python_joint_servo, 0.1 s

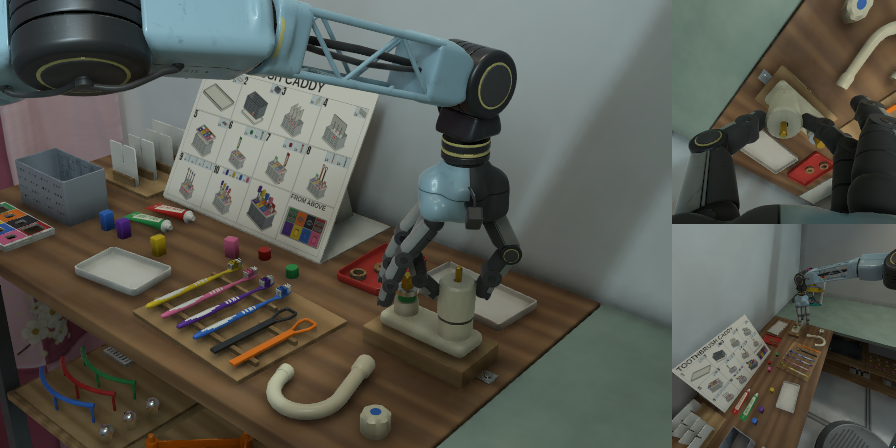R joints 42 69 58 67 123 -71 40, 881 -227 125, 1 0 -100, -90 44 -1, 42, tips 0 -34 175, 30 95 176, 0 31 177, -30 94 176. Torso joints 550. Camera 347 -1058 683, 36 83 -44, 92 -40 0
arm.servo_j([0.736, 1.210, 1.016, 1.166, 2.143, -1.244, 0.690])
arm.gripper.move(0.042)
arm.move_thumb(0.000, -0.034, 0.175)
arm.move_index(0.030, 0.095, 0.176)
arm.move_middle(0.000, 0.031, 0.177)
arm.move_ring(-0.030, 0.094, 0.176)
torso.move(0.550)

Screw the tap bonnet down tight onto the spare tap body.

arm.servo_j([0.727, 1.180, 0.964, 1.177, 2.193, -1.207, 1.065])
arm.gripper.move(0.027)
arm.move_thumb(0.000, -0.001, 0.163)
arm.move_index(0.030, 0.094, 0.176)
arm.move_middle(0.000, -0.016, 0.155)
arm.move_ring(-0.030, 0.095, 0.176)
